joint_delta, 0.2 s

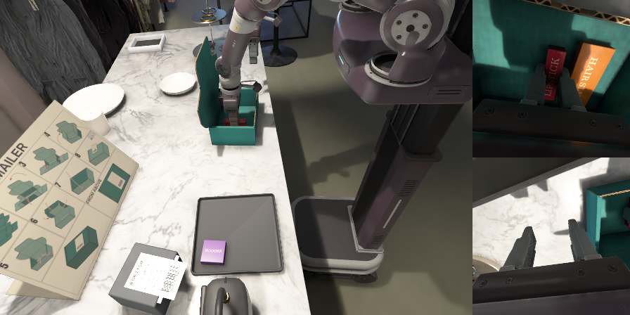R joints 6 25 36 102 -2 17 -4, 399 -230 159, 1 -1 -100, 2 100 -1, 51. L joints -28 64 27 62 0 26 28, 464 -21 19, 0 0 -100, 0 100 0, 21. Torso joints 936. Base. Camera 325 761 663, 13 -68 -73, -99 -10 -8

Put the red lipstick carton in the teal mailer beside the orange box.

R500500500499500500499500 L499503500498500497501497 B500500500
